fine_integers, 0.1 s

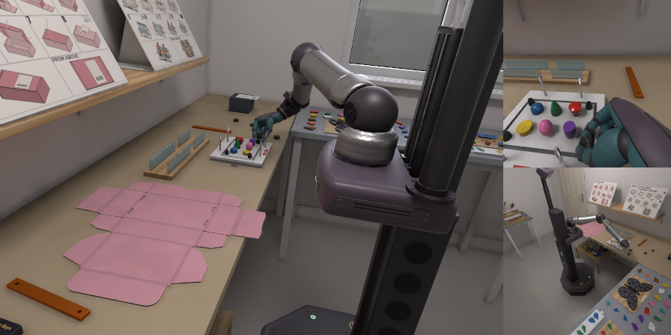R 392 -478 816, 11 61 -79, 98 -18 0, 4, tips 15 32 124, 16 57 126, 7 44 67, -10 41 60, -21 40 54. Base. Camera 174 812 1294, 16 -89 -42, -97 -21 7
39216,-47753,81640,-20234,-16770,-6986,389,1531,3169,12428,1634,5733,12567,674,4383,6720,-989,4126,5973,-2141,4038,5424,0,0,0

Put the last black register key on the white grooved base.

39242,-47750,81246,-20239,-16774,-6991,0,1602,3643,12320,1690,5300,12440,672,4385,6662,-1004,4159,5921,-2109,4044,5376,-1,-3,0
